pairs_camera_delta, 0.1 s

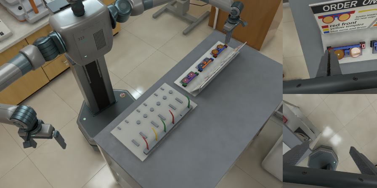R -418 233 1159, 7 58 82, -100 -1 9, 128. L 585 -362 1738, 7 58 82, -69 62 -38, 4. Base. Camera 1316, -7 -58 -81

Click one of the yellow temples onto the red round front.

R: position x=+0 y=+0 z=+0 rotation rx=+0.1 ry=+0.1 rz=+0.0 | L: position x=+1 y=+4 z=+6 grip=-4 | base forward=+0 left=+0 turn_left=+0.0
